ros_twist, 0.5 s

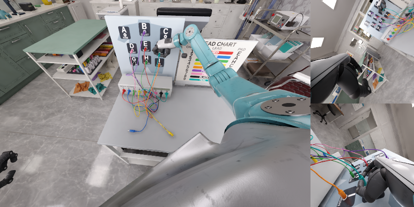R 640 -410 269, 49 3 -87, 58 74 34, 2, tips 17 34 106, 18 58 108, 6 45 63. L 429 338 182, 55 -6 -83, -71 50 -50, 13, tips 18 -27 107, 17 -67 108, 7 -43 74. Base. Head -33 52. Camera 117 -41 599, 51 -34 -79, -55 -84 0

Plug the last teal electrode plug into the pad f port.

right_twist: {linear: {x: 0.015, y: -0.014, z: 0.000}, angular: {x: 0.00, y: 0.00, z: 0.00}}
right_gripper: {position: 0.000}
right_thumb: {thumb_x: 0.000, thumb_y: 0.000, thumb_z: 0.000}
right_index: {index_x: 0.000, index_y: 0.000, index_z: 0.000}
right_middle: {middle_x: 0.000, middle_y: 0.000, middle_z: 0.000}
left_twist: {linear: {x: 0.000, y: 0.000, z: 0.000}, angular: {x: 0.00, y: 0.00, z: 0.00}}
left_gripper: {position: 0.012}
left_thumb: {thumb_x: 0.000, thumb_y: 0.000, thumb_z: 0.000}
left_index: {index_x: 0.000, index_y: 0.000, index_z: 0.000}
left_middle: {middle_x: 0.000, middle_y: 0.000, middle_z: 0.000}
cmd_vel: {linear: {x: 0.000, y: 0.000}, angular: {z: 0.000}}
head: {pan: 0.00, tilt: 0.00}
